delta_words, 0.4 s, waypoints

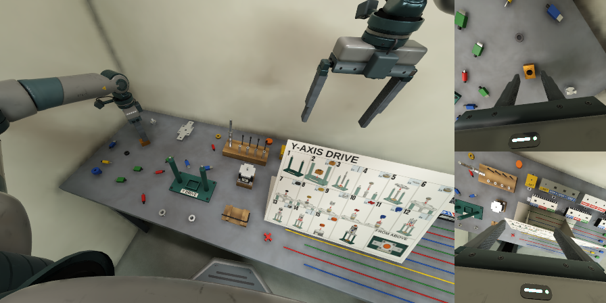R 265 268 330, 0 100 0, 99 0 -15, 128. L -399 561 571, 0 100 -1, -59 0 81, 55. Base. Head 9 50. Camera 1397, 0 77 64, 100 0 0

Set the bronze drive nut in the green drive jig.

R away 1 tipaway 0 L left 1 down 30 tipaway 0 B500500500 E500499
